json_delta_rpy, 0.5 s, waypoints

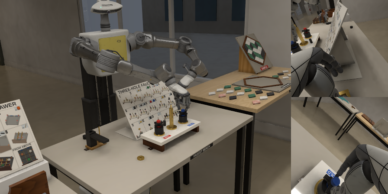R 655 64 147, 0 0 -100, 98 20 0, 16, tips 15 28 134, 17 72 135, 7 47 80, -11 43 71. L 407 297 126, -41 -12 -90, -28 96 0, 54, tips 13 -16 134, 25 -86 135, 7 -86 135, -11 -44 71. Base. Camera 1692 -1122 717, -72 63 -30, 67 74 -6

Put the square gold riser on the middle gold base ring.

{"right": {"position": {"x": -7.1, "y": -18.7, "z": 46.9}, "rotation": {"roll": -0.2, "pitch": 0.3, "yaw": -0.2}, "thumb": {"thumb_x": -0.1, "thumb_y": 0.4, "thumb_z": 0.0}, "index": {"index_x": -0.1, "index_y": 0.2, "index_z": 0.0}, "middle": {"middle_x": 0.0, "middle_y": -0.1, "middle_z": 0.0}, "ring": {"ring_x": 0.0, "ring_y": 0.0, "ring_z": 0.1}}, "left": {"position": {"x": 1.5, "y": -4.9, "z": -74.2}, "rotation": {"roll": 0.2, "pitch": -0.3, "yaw": 0.0}, "thumb": {"thumb_x": 0.0, "thumb_y": 0.2, "thumb_z": 0.0}, "index": {"index_x": 0.0, "index_y": -0.3, "index_z": 0.0}, "middle": {"middle_x": 0.0, "middle_y": 0.5, "middle_z": 0.2}, "ring": {"ring_x": 0.2, "ring_y": -0.3, "ring_z": -0.2}}, "base": {"forward": 0.3, "left": -0.1, "turn_left": 0.0}}
